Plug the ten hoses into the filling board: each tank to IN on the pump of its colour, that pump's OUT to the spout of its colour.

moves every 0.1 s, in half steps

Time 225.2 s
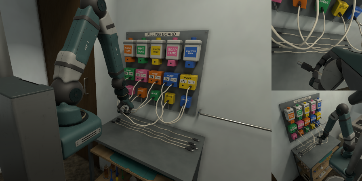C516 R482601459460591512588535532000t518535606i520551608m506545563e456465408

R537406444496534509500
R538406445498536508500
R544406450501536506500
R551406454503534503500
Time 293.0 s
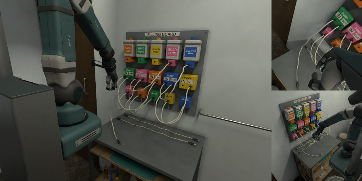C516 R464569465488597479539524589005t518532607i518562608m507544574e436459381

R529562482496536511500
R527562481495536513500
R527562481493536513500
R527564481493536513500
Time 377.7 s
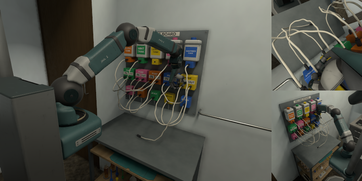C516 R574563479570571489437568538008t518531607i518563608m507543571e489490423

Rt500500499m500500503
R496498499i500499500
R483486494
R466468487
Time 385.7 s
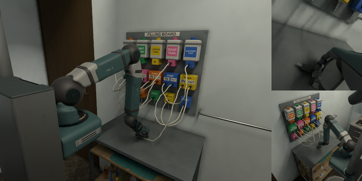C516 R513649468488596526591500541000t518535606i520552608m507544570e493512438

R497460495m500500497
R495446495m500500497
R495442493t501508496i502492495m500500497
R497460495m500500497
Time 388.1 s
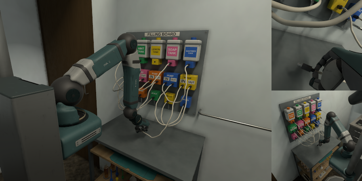C516 R512637467489596526591500541000t518535606i519551608m507545563e488500433

R468448448502522517500
R464432437499526522500
R469430444494524527500t501509495i502491494
R474428458490524528500t501511494i502490493
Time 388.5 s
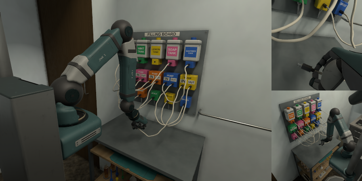C516 R506627457481594528595511528000t518535606i519551608m507545563e482485424

R479424467487522530500t501513493i503488492
R482414471488524528500t501514493i503487491
R481402473490526527500t501515492i503486490
R481394473495528522500t502516491i504485489
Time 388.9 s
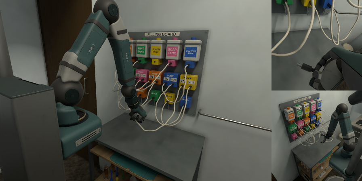C516 R501607450466590527594534507000t518536606i519551608m507545563e467469409

R479390473498528518500
R480390477499528514500
R483390482501526513500
R488388489502524509500
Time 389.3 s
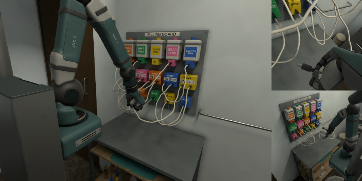C516 R496584445463586534590543489000t518536606i519551608m507545563e446460390

R492386498505522507500
R496384507505520507500
R499386514502518509500
R502388517500516510500
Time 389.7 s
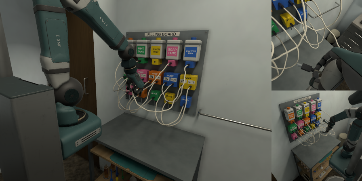C516 R495561446465583542585548477000t518536606i519551608m507545563e431459377

R502386519497516512500
R502386519498516510500
R502388521500518508500
R507392526503518507500
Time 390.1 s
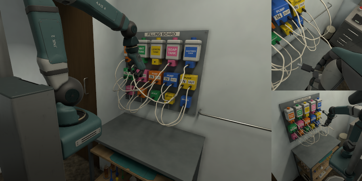C516 R496537449464581546578553467000t518536606i519551608m507545563e427460373

R512398537503516505500
R525418556508514500500
R537440575513514497500
R546466590518512492500
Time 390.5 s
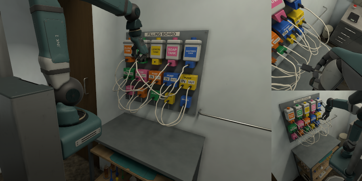C516 R500521458469579553574555462000t518536606i519551608m507545563e432459377

R551488595521510488500
R555506596518508492500
R555518596511506496500
R557532594499504506500
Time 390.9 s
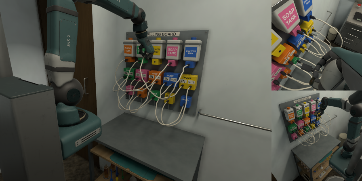C516 R512518477476573564574556463000t518536606i519551608m507545563e443459388

R556544590489502512500
R549548578484500515500
R536544561485498513500
R520526533
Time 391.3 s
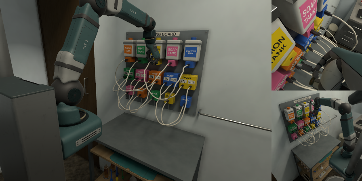C516 R523528496469577557568559457000t518536606i519551608m507545563e459466408

R506508510498500502500
Rt501514493i503486491
Rt501510495i502490494m500501499
Rt501507497i502492496
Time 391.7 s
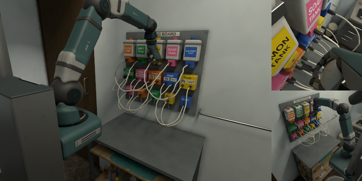C516 R524529497468577556568559457000t518536606i519552608m507545563e461467410

hold
Ri502492495
R500500500
R507502506t501508496
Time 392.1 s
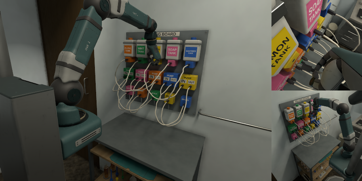C516 R524529497469577556568559457000t518535606i519551608m507546562e461467410

R514502509
R514500509m500499501
R509500508
R504500509
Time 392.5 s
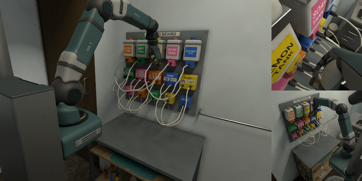C516 R526529499469577556568559457000t518535606i519551608m507545562e463469412

R506500510
R505500507
hold
Rt501509496
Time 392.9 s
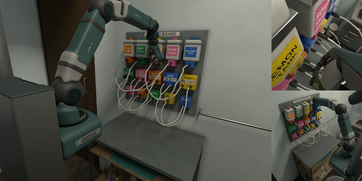C516 R527529500469577556568559457000t518535606i519551608m507545563e463469413

Rt501508496
R500500502
R494500507504502499500t501509496
R491500514507504497500t501510495i502490493
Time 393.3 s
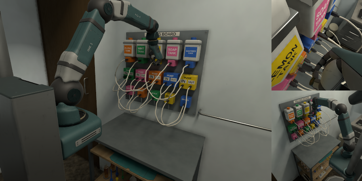C516 R526529500469576557568559457000t518535606i519552608m507545563e463469413

R497500522t501512494i502488492
R508502528t502513493i503487491
R516504532t502515492i503486490
R516504532t502516491i503484489
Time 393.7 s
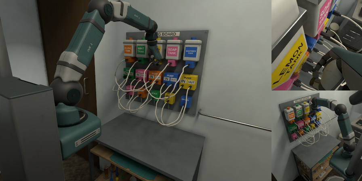C516 R526529503470576558568560457000t517535606i519552608m507545563e464470415

R516504532
R518510532
R513508527
R511504525t507515493
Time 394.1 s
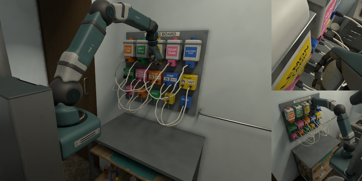C516 R527530505471575559568560457000t512537604i519552608m507545563e465472417

R511502525500498500500
R510502521
R508500512
R503498503
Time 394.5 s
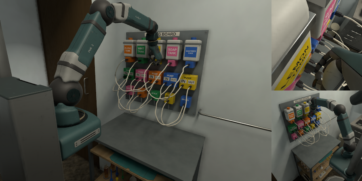C516 R528530505471575559568560457000t511537604i519552608m507545563e465471416

R498498498
R497498495500500500500
hold
R497496497
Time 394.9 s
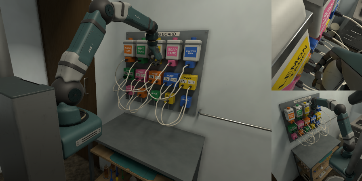C516 R527530505471575559568560457000t512537604i519552609m507545563e464470415

hold
hold
Rt507511495i503488490m500500501
Rt505501500i500501496m500499505
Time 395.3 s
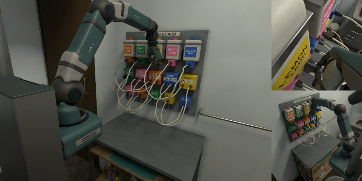C516 R527530505471575559568560457000t512537604i519552608m507545564e464470415

Rt504489503i498517499m500498507
Rt503483502i497522499m499499509
Rt502486500i498519500
Rt501491500i499509500m500501504
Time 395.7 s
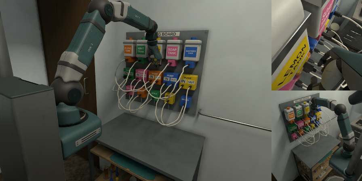C516 R527529504471575559568560457020t516523606i517573607m506543573e464470415

Ri500502500
hold
R500494492
R503482478500502500500
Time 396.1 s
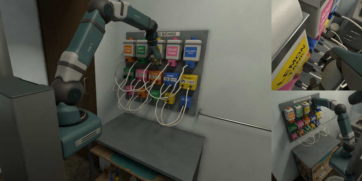C516 R527528503471575559568560457025t517519607i517575607m507544574e463470414

R494464460500504500500
R481450445
R464440437
R454438437498498502500
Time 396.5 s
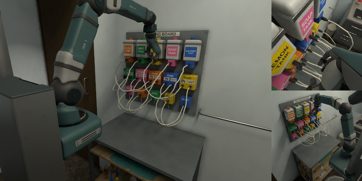C516 R522518492473575560567560456025t517519607i517575607m507544574e457465406

R448442438496494501500
R444448435496492501500
R443452431496490501500
R444456427494488501500
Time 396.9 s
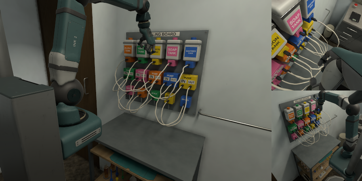C516 R512508480470577557569559458025t517519607i517575607m507544574e447460393

R445462425492484500500
R445468425492482500500
R445470423492482500500
R445470423491484502500
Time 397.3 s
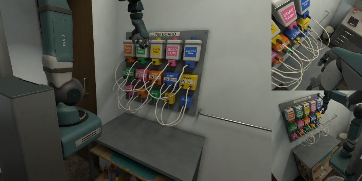C516 R498500462463579548574556464025t517519607i517575607m507544574e436459381

R449472425491484502500
R453474433491486502500
R468480450494490501500
R485490476
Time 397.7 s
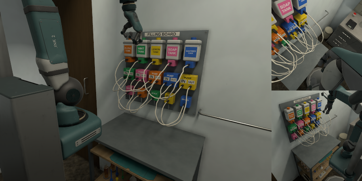C516 R490496450459581542577555468025t517519607i517575607m507544574e427460372

hold
hold
hold
hold
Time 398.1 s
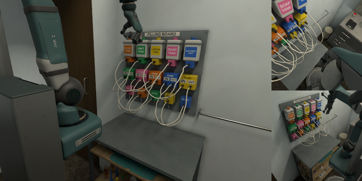C516 R489496450459581542577555468025t517519607i517575607m507544574e427460372

hold
hold
hold
hold
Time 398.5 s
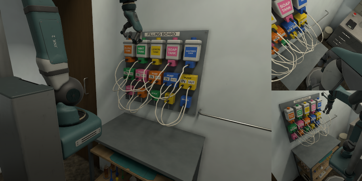C516 R490496450459581541577555468025t517519607i517575607m507544574e427460372

hold
hold
hold
hold
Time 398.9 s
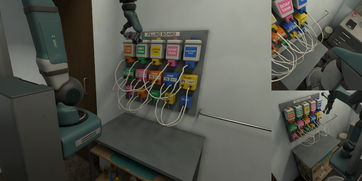C516 R490496450459581541577555468025t517519607i517575607m507544574e427460372

hold
hold
hold
hold
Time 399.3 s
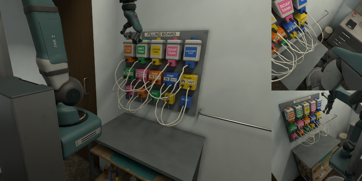C516 R490496450459581541577555468025t517519607i517575607m507544574e427460372

done
